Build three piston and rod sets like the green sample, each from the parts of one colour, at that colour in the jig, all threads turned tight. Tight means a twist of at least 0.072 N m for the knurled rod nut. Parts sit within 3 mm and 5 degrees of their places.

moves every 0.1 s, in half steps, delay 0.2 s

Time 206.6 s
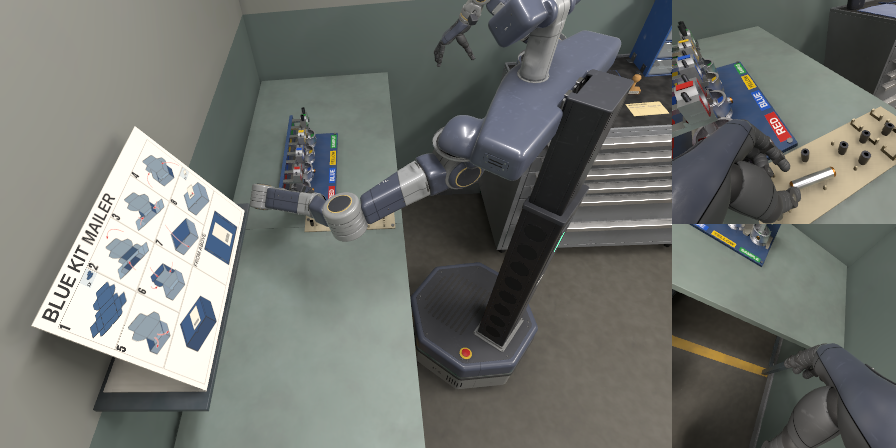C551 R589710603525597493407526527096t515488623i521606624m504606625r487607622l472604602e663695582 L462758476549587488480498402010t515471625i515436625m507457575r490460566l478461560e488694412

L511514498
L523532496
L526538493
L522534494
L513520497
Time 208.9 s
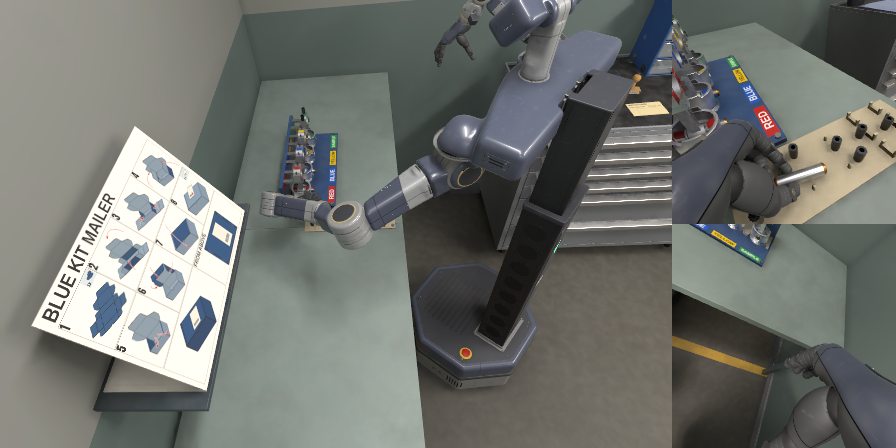C551 R590710603525597493407526527096t515488623i521606624m504606625r487607622l472604602e663695582 L467765475549587490481499402002t516466625i516441626m507457573r490460564l479461558e491698409

Lm500500497r500500497l500500498
Lm500500497r500500497l500500498
hold
L502500496m500500497r500499497l500499498
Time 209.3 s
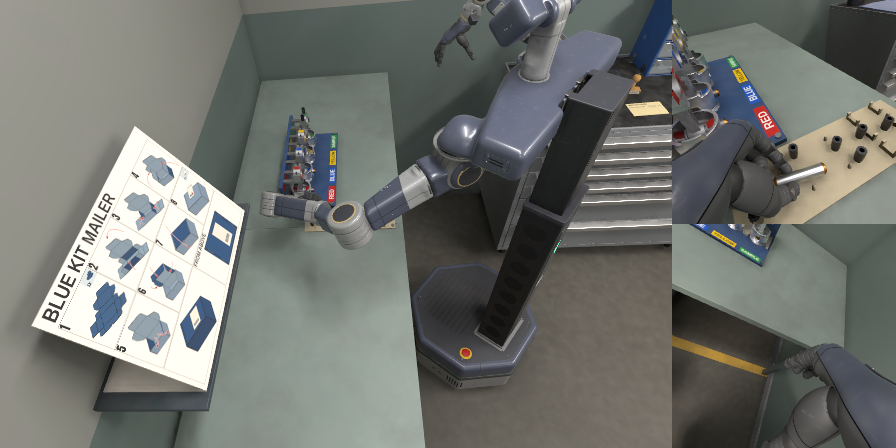C551 R589710603525597493407526527096t515488623i521606624m504606625r487607622l472604602e663695582 L467765475549587490482499402001t516465624i516441626m507456569r490460560l479461555e491699409

L503486497e496486501
L502478499m500500497l500499498
Lt502488496i502512496m500500497r499499499
L503494500t502493498i501508498m500499498l500499499
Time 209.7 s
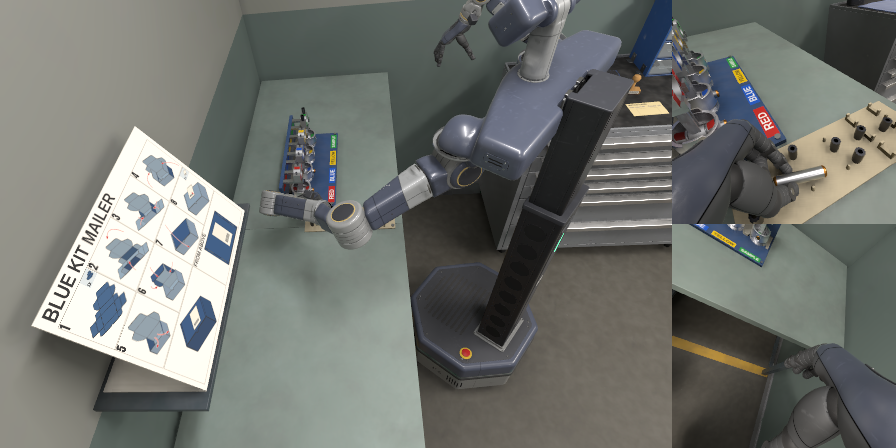C551 R589710603525597493407526527096t515488623i521606624m504606625r487607622l472604602e663695581 L467763475549587489481498402001t515465624i516441626m507456566r491459557l479460553e491697409

Lr499498499
hold
L500486500t501492498i501508497r500499500
L501462502500502500500
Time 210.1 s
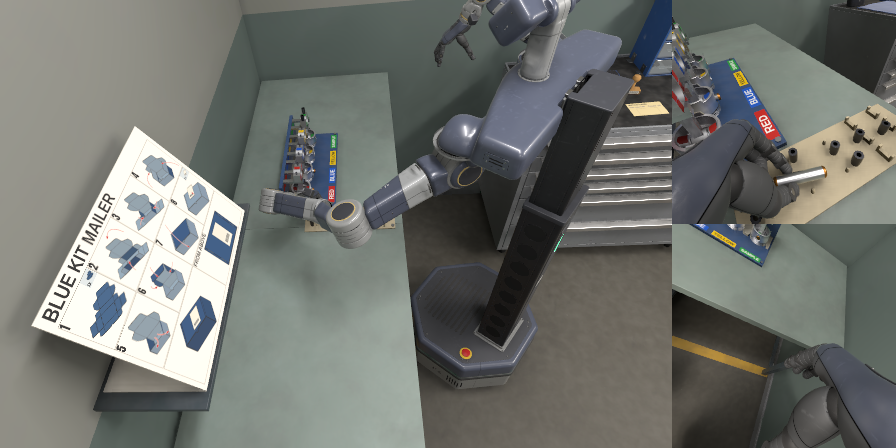C551 R589710603525597493407526527096t515488623i521606624m504606625r487607622l472604602e663695581 L468762475549587489481498402002t515466625i516441626m507456563r490458557l478459551e491696409

L519456513501516504500
L547468536502538509500e486474523
L562484552501554513500t502490497m500500501l500500501e479476545
L558494558500560516500t502488497i501510497m499500500e474482565
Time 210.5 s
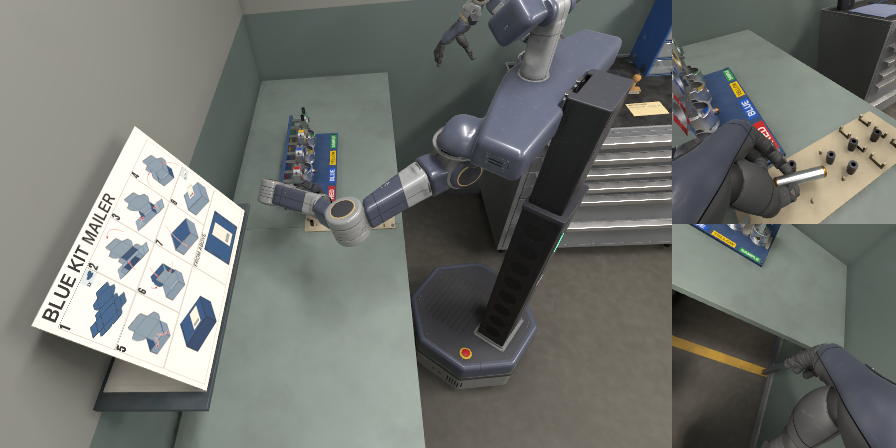C551 R589710602525597493407526527096t515488623i521606624m504606625r487607622l472604602e663695581 L470756477545588485473498404003t515466625i516442625m507455564r490457557l478459551e490693408

L546496558502562517500t502487496i502511496l500499500e475486578
L534498558500560516500t502489497i502510497m500500499r500499499e480486584
L526498557500560516500t501492498i501508498e484486594
L520498554500560516500l501500500e489486597
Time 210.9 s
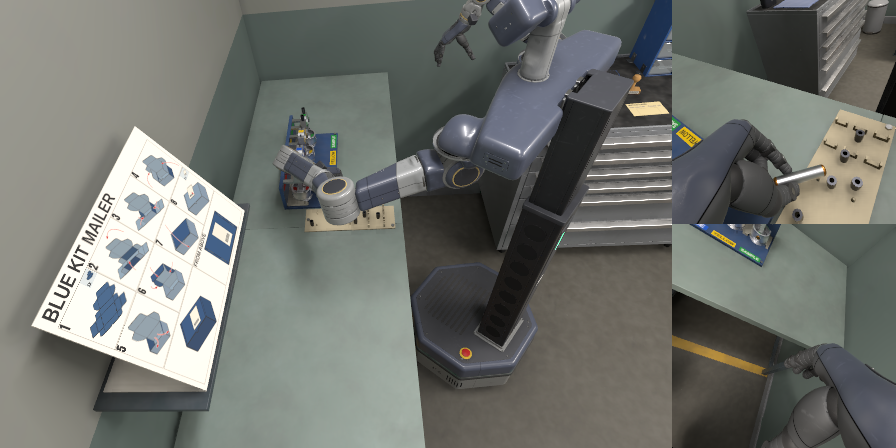C551 R589710603525597493407526527096t515488623i521606624m504606625r487607622l472604602e663695581 L480755490524592470433493426002t516465625i516441626m506455564r490457557l478458552e485689421

L516498555503560516500m500500501r500501501e497486590
L513500555503560516500e502484594
L509500553502562517500
L506500553502562517500
